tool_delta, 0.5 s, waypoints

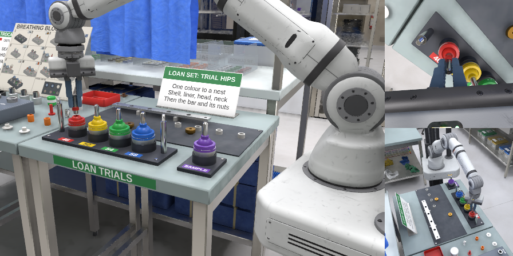R -310 260 965, 0 100 0, 92 0 38, 11. Camera 359, 1 32 95, 100 -2 0

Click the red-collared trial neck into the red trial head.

R499501511500500500496
